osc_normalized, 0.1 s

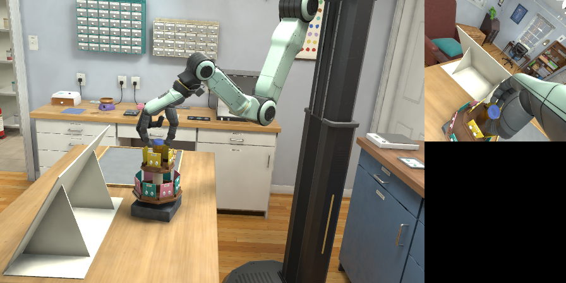R 590 256 246, 0 -1 -100, 100 -2 0, 38, tips 19 27 148, 31 84 150, 8 85 150, -13 48 80. Base. Camera 639 1329 601, -19 -93 -31, -98 18 6

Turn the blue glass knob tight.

[-0.003, 0.000, -0.003, 0.002, 0.004, 0.233, 0.34, 0.000, 0.000, 0.000, 0.000, 0.000, 0.000, 0.000, 0.000, 0.000, 0.000, 0.000, 0.000, 0.000, 0.000, 0.000]
